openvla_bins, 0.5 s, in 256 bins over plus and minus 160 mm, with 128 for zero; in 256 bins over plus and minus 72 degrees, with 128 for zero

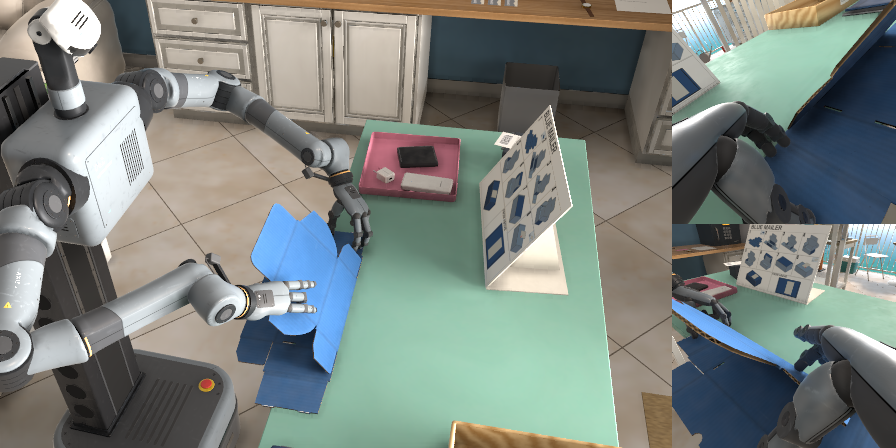R -136 158 1490, -8 26 96, 98 -15 12, 96, tips 17 -11 122, 32 136 104, 6 105 125, -20 130 110. L 23 36 1813, -18 91 38, -75 -38 55, 70, tips 18 -3 123, 27 -89 125, 6 -88 123, -13 -40 65. Base. Camera 1985, -2 -77 -64

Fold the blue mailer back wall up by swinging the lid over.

117 153 163 115 122 117 255 128 128 128 128 128 128 128 128 128 128 128 128 128 128 128 128 128 128 181 128 128 128 128 128 128 128 128 128 128 128 128 128 128 128
